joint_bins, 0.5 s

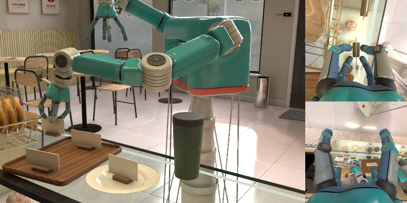R joints 116 24 -74 73 114 -97 -14, 418 32 1176, 0 0 -100, 0 100 0, 126, tips 0 -73 123, 72 0 123, 0 72 123, -72 0 123. L joints 62 35 -42 65 -113 78 -56, 634 206 924, 27 -25 -93, 0 -97 26, 30, tips 0 22 123, 22 0 123, 0 -22 123, -22 0 123. Torso joints 463. Camera 607 1411 1242, -25 -94 -22, -97 26 1

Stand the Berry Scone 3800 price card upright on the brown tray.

128 128 128 128 128 128 128 255 128 128 128 128 128 128 128 128 128 128 128 128 125 127 127 126 127 124 127 28 128 123 129 125 128 129 128 131 129 131 128 129 128
